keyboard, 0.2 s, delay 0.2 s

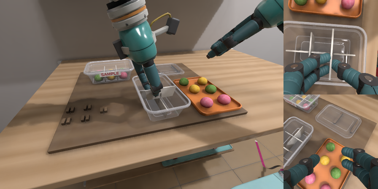R 197 89 319, -47 78 42, 65 -1 76, 37, tips 0 -27 146, 12 26 147, -12 26 147. L 29 159 241, 31 94 10, 29 1 -96, 0, tips 0 8 145, 12 -7 146, -12 -8 147. Base. Head -14 36. Camera 233, 0 59 81, 100 0 0

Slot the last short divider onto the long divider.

L> a1 f4 thumb 0 2 1 index 0 -2 1 middle 0 -1 0
